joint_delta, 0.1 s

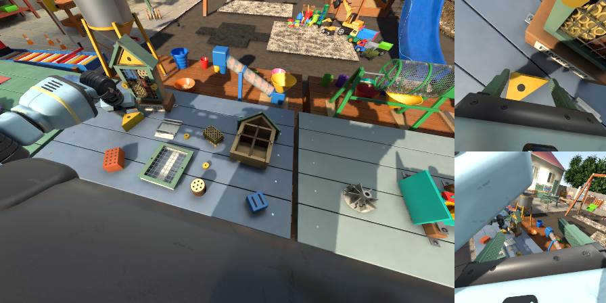R joints 105 37 -18 141 -108 77 18, 374 -92 553, 60 80 -7, 74 -52 42, 110. L joints 81 63 -58 70 -118 65 36, 591 587 47, 34 19 -92, 48 -88 0, 82. Torso joints 399. Base. Head 15 56. Camera 185 19 531, 54 15 -83, 26 -97 0

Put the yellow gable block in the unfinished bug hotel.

L500500500500500500500484 B500500500 E500500
